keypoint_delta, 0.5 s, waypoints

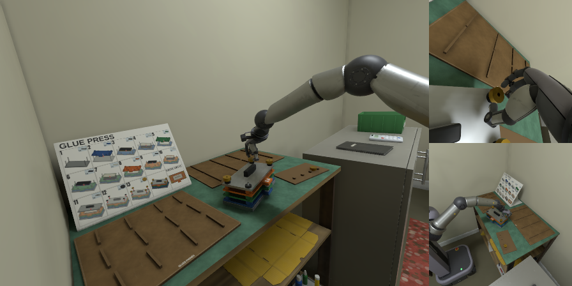R 130 273 763, 0 100 0, -25 0 97, 22, tips 13 15 91, 14 64 92, 5 36 62, -9 34 55. Base. Camera 366, -2 24 97, 100 10 0

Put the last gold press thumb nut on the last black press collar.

R583483510510500507492500490t500500500i501500500m500500501r500500500 B500500500
